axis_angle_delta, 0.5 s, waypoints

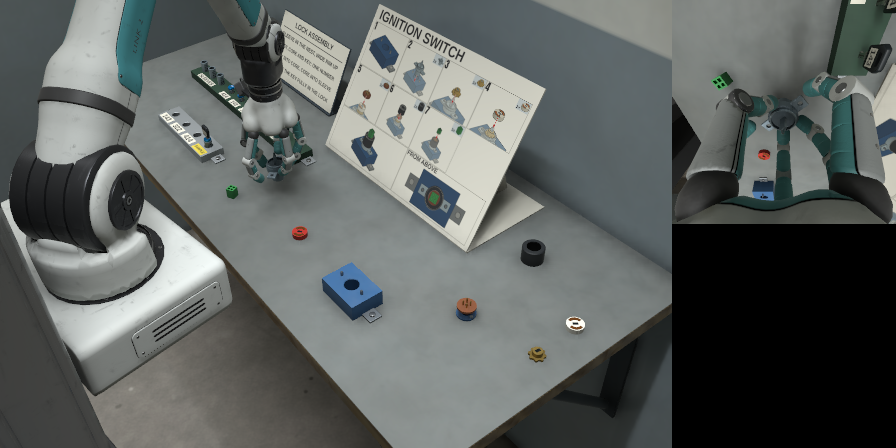R 514 257 58, 0 0 -100, 46 -89 0, 32, tips 0 -25 147, 45 -14 147, 14 18 147, -15 19 148, -45 -14 147. Base. Camera -159 -693 891, 49 58 -65, 72 -69 -6

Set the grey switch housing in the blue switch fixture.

position: -6.4 -18.7 2.4; rotation: 0.01 0.00 1.00 31.0; gripper: 1.7; thumb: 0.0 1.2 -0.6; index: 0.0 0.0 -0.1; middle: -1.2 -1.0 -0.7; ring: 1.2 -1.0 -0.8; little: 0.0 0.0 -0.1
base: 0.0 0.0 0.0
